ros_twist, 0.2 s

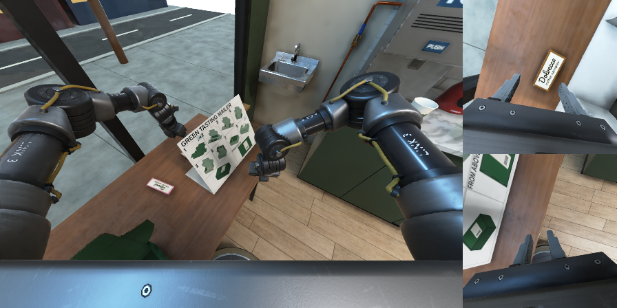R 473 -125 110, 35 -2 -94, -8 -100 -1, 30. L 685 265 115, 22 -9 -97, -42 -91 -1, 77. Base. Head 0 52. Camera 125 1 697, 62 0 -79, 0 -100 0

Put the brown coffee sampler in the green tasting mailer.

right_twist: {linear: {x: 0.000, y: 0.000, z: 0.000}, angular: {x: 0.00, y: 0.00, z: 0.00}}
right_gripper: {position: 0.030}
left_twist: {linear: {x: -0.010, y: -0.112, z: -0.179}, angular: {x: 0.13, y: 0.31, z: -1.05}}
left_gripper: {position: 0.077}
cmd_vel: {linear: {x: 0.000, y: 0.000}, angular: {z: 0.00}}
head: {pan: 0.00, tilt: 0.00}
